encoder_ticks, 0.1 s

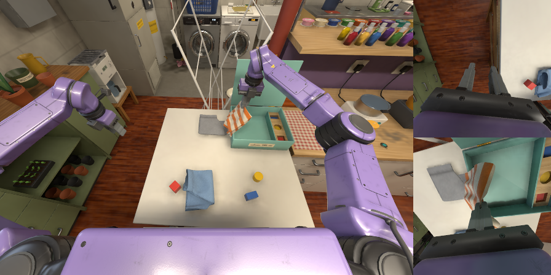R joints 88 28 102 64 46 120 -2, 627 -178 202, 0 6 -100, -5 -100 -6, 2. L joints 88 79 99 110 56 107 -22, 480 373 192, 13 -4 -99, -31 -95 0, 33. Torso joints 806. Base. Head 0 55. Camera 122 0 651, 57 0 -82, 0 -100 0
3054,2369,3205,2778,2568,3412,2025,2,3045,2952,3170,3302,2680,3271,1800,33,806,0,0,2048,2047,2673

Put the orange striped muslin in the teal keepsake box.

3019,2414,3229,2806,2585,3376,2023,0,3045,2952,3169,3302,2680,3271,1800,33,806,0,0,2048,2049,2673
